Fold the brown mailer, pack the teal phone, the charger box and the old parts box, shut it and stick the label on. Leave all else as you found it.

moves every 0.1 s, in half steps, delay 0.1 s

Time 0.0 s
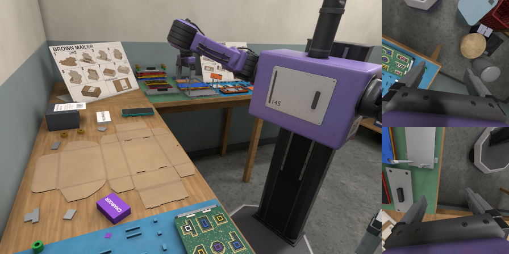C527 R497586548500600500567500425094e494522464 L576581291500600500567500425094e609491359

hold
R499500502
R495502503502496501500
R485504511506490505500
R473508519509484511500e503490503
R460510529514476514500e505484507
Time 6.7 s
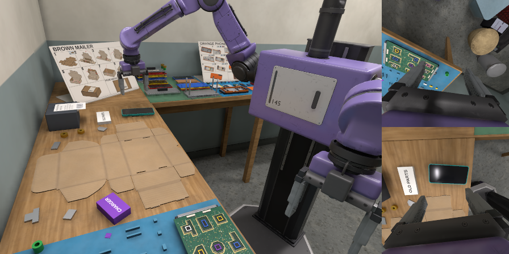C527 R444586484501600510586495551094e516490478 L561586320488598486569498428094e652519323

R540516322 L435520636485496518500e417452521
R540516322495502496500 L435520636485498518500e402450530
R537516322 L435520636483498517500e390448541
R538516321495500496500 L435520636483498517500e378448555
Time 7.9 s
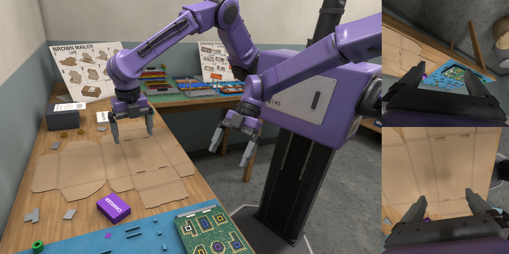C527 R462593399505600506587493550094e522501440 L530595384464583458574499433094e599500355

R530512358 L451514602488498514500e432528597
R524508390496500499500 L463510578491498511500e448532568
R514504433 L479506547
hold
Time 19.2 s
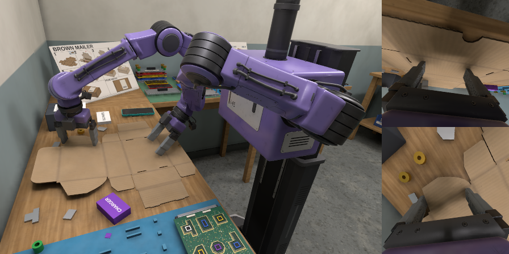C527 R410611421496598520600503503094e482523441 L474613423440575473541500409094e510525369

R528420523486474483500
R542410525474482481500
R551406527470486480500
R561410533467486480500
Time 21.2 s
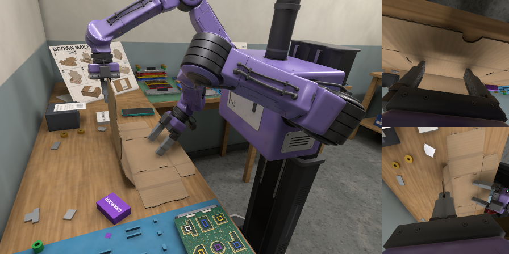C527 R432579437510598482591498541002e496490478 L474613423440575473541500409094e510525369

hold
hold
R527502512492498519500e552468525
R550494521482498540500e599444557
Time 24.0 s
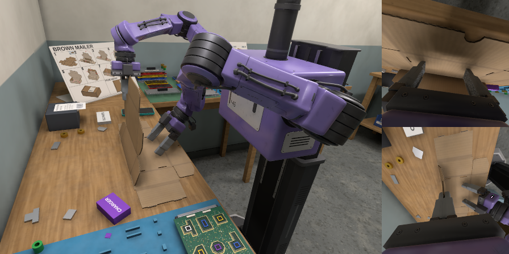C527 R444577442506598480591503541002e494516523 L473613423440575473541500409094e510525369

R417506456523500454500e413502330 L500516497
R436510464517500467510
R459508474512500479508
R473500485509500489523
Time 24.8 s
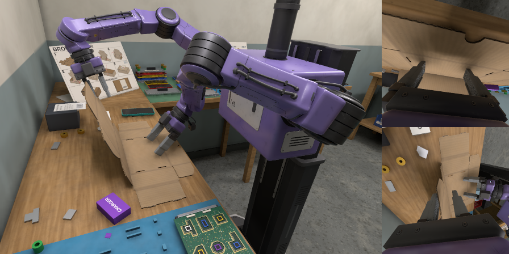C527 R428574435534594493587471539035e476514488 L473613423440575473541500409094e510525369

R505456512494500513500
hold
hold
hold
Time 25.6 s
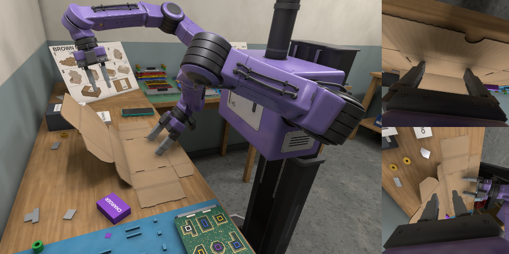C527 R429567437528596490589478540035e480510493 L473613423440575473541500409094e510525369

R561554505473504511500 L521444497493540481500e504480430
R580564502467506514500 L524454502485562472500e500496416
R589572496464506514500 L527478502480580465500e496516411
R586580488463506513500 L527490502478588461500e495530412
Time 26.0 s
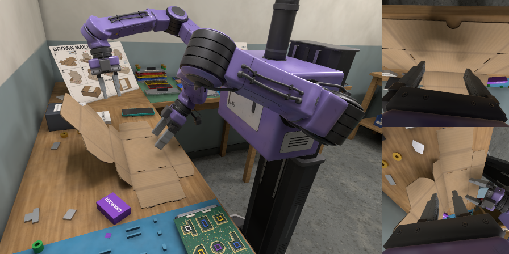C527 R438576438521595476591490540035e484512507 L476606423443581483518492402094e510522360

R575586469466504506500 L528498500478590461500e497538419
R564588449470502498500 L530500499478592461500e499542429
R552590432474502494500 L532502496477592462500e499546442
R542592423478500492500 L534502494477592462500e499544455
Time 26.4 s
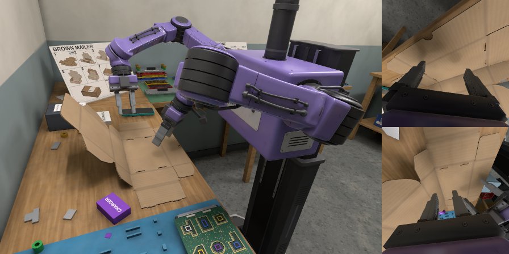C527 R450589433518589459592500539035e489521521 L481606423458590497467482408094e510528347

R535592425478500492500 L534504494475592461500e497542469
R528592432481500492500 L534506494477592459500e497540479
R521588450 L533508491477592459500e495538493
R513580466493500496500 L533512491478586461500e493538502
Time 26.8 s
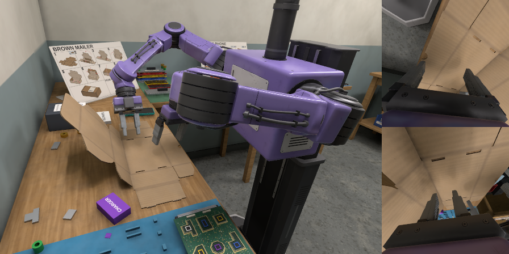C527 R455604421521583449592500539035e483527518 L487606422478598501422484439094e509534340

R507566482496500499500 L526528491483562473500
R504552493 L519542490492536485500
R501532498 L509538492
hold
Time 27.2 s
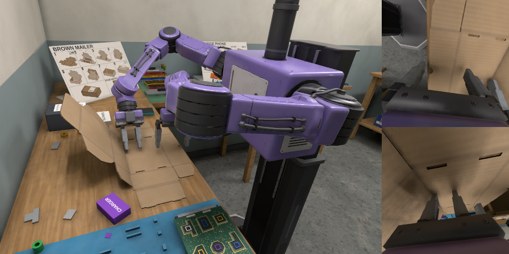C527 R457614418522582447592500539035e479532514 L491611421493600498405493469094e508540340

L500510497
hold
hold
hold
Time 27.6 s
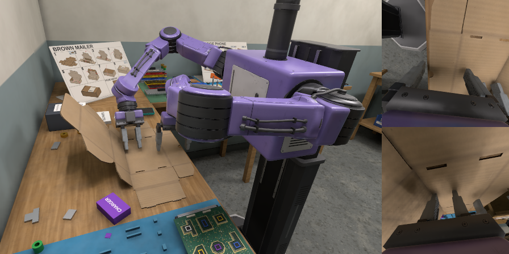C527 R457614418522581446592501539035e479532514 L491613420493600498405493470094e508542340

hold
hold
L496500499
L494500498
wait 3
L497502500
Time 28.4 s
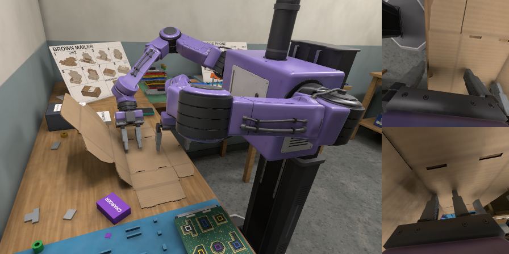C527 R457614418522581446592501539035e479532514 L491612420493600498405493470094e508542340

hold
L497504500
L498516499
L498526499e498520499
L497526497
L491516495
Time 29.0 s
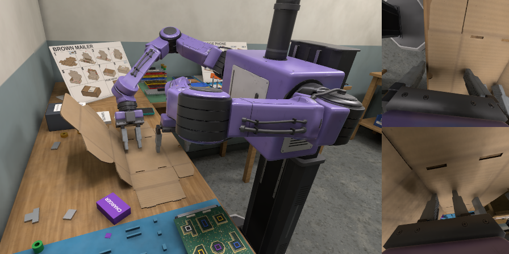C527 R457614418522581446592501539035e479532514 L491615420493600498405493470094e508543340

L487506494
L482504493
L482502493497500500500
L487500494494500500500
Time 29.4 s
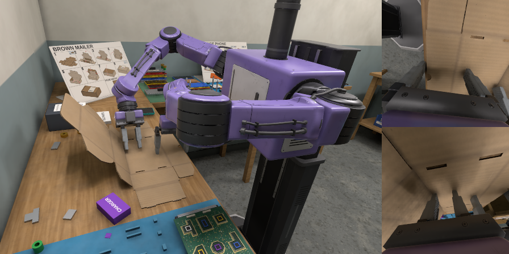C527 R457614418522581446592501539035e479532514 L490616420494600498405494470094e508545340

L490498497485500496500
L490496497475500492500
L490492497468500489500e489470569
L490488497465498489500e490470580
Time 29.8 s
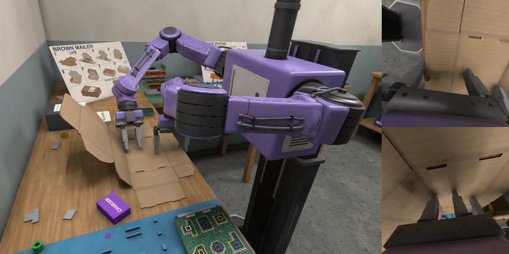C527 R457614418522581446592501538034e479532514 L489615419498599490405495471094e507543343

L492482491471482494500e496466557
L491476482482466503500
L487466481497468510500
L481462482509478511500
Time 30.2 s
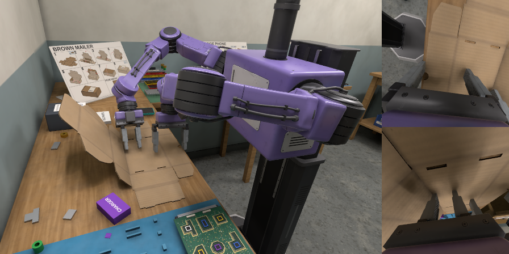C527 R457614418522581446592501538034e479532514 L489612418503597475408493462094e506537353

L476458485518492510500
L468460486522498508500
L460464485522502508500e511506444
L456468484520504507500e510514448
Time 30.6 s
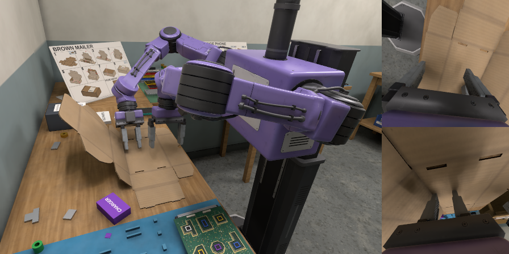C527 R457614418522581446592501538034e479532514 L485606415499599485411492456094e508533346

L449476483518506507500e510520451
L446482483518510507500e508524460
L446492483516512503500e507530464
L450500484517512499489
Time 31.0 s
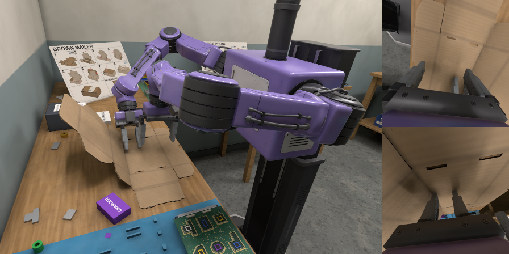C527 R457614418522581446592501538034e479532514 L477602413494600495409493458094e510536338

L456508487
L463512488507504498480
L474514491
L484512494500500500496
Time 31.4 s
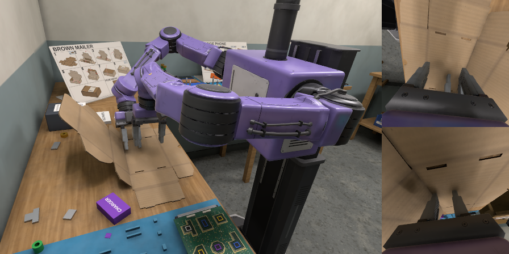C527 R457614418522581446592501538034e479532514 L471602411495600502408496462074e510540335

L490508497
hold
hold
hold
L528504513499504502500
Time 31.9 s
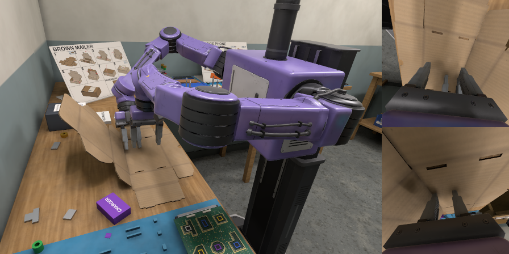C527 R457614418522581446592501538034e479532514 L469604410495600501408496462070e510541335

R503516500 L562506526497508500510e499494504
R510514503 L597508543496510502500e498490509
R520514507 L615510550495512503514e496484517
R528514510 L618518549495512503500e494482526
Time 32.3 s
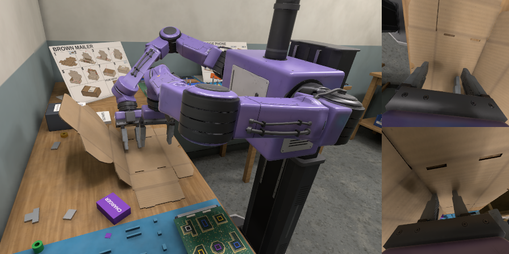C527 R457614418522581446592501538034e479532514 L479604415494600500406495465089e510540335

R534516513 L607526543494510500505e491490532
R528518510 L574538530496508499500e491506526
L540546518498504499500e492522519
R510520503 L515538507
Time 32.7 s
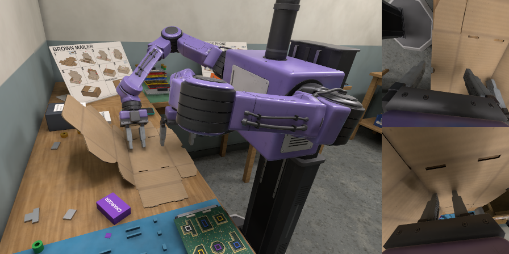C527 R460614419521581446592501538033e481532516 L495609421493600498405493471094e509538340

hold
hold
hold
hold
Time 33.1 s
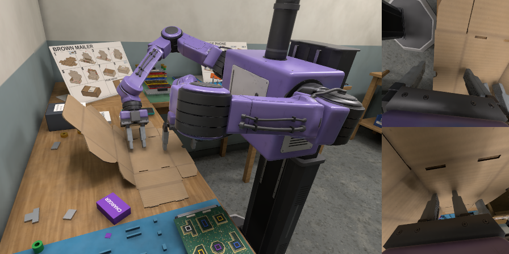C527 R460614419521581446592501538033e481531517 L497613422493600498404493471094e508541341

L490518494500502500500
L482532487
L478532486
L479520488
L482506493
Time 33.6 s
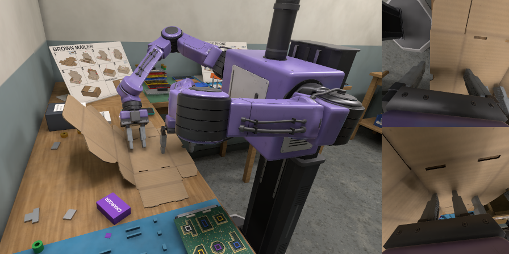C527 R460614419521581446592501538033e481531517 L494616420493600498404493472094e508543340

L482502493
L485500496498500499500
L490498497494500498500
L490496497485500496500e494490526
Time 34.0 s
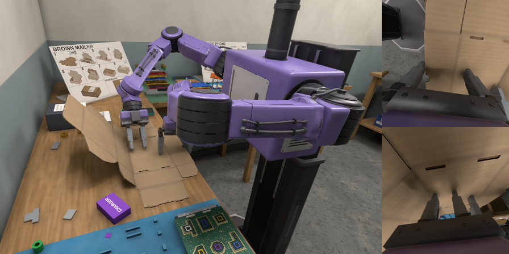C527 R460614419521581446592501538033e481532517 L493616420493600498404493472094e508544340

L490494497475502492500e490482549
L490492497468502489500e489474566
L490488497463498488500e491466576
L491482489471480494500e496462557
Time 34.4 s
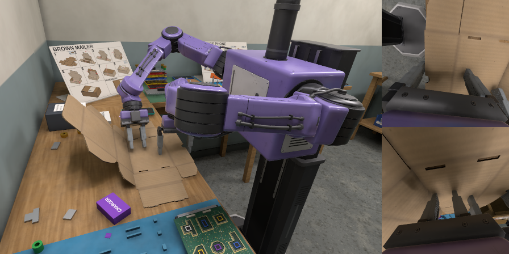C527 R461614419521581446592501538034e481532517 L493616419498599487404495473094e507541346

L490476484482466503500
L486466483498466509500
L479460485511478512500
L468456486518490513500
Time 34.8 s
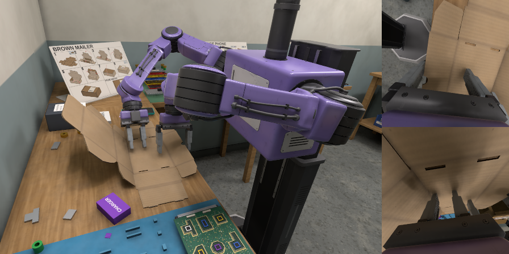C527 R461614419521581446592501538034e481532517 L492613417503597476408493462094e507535352

L459458484521496512500
L450462482521500510500e512504442
L444468482518502510500e511512447
L440476481518506510500
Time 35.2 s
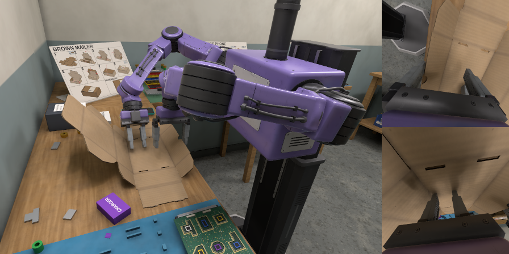C527 R461614419521581446592501538033e481531517 L488606416499599487410493458094e509533344

L437484481516508509500
L440490481516510506500
L446496483514510502489
L455504485510508501500
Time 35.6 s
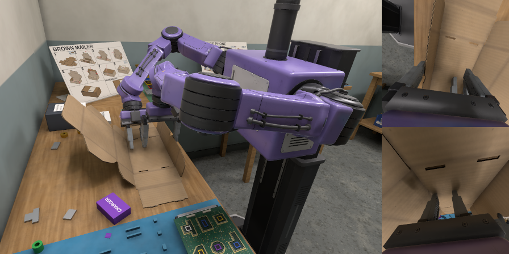C527 R461614419521581446592501538033e481532517 L480602413495600497408494461094e510536336

L462508486506504500491
L469510490e500520494
L478510492500500500495
hold
